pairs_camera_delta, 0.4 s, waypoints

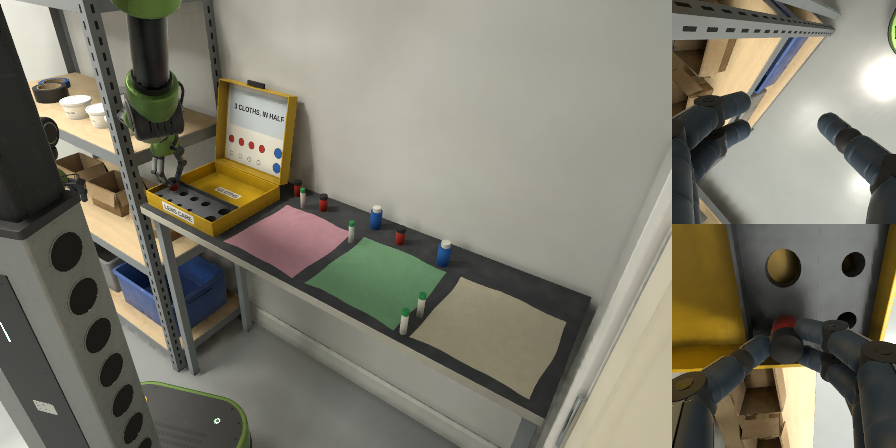R -503 -138 1398, -2 84 54, -56 44 -70, 16, tips 0 -17 145, 12 16 146, -12 16 146. L -695 -43 1212, 2 48 88, -7 88 -48, 50, tips 0 34 145, 12 -32 147, -12 -32 147. Base. Camera 718, 2 -84 -54

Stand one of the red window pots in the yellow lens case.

R: position x=+0 y=+9 z=+6 rotation rx=-0.3 ry=-0.1 rz=+0.1 grip=-14 thumb thumb_x=+0 thumb_y=+8 thumb_z=-3 index index_x=+0 index_y=-7 index_z=-2 middle middle_x=+0 middle_y=-8 middle_z=-3 | L: position x=+1 y=+0 z=+0 rotation rx=+0.1 ry=+0.4 rz=+0.0 grip=+1 thumb thumb_x=+0 thumb_y=+0 thumb_z=+0 index index_x=+0 index_y=+0 index_z=+0 middle middle_x=+0 middle_y=+0 middle_z=+0 | base forward=+0 left=+0 turn_left=+0.0
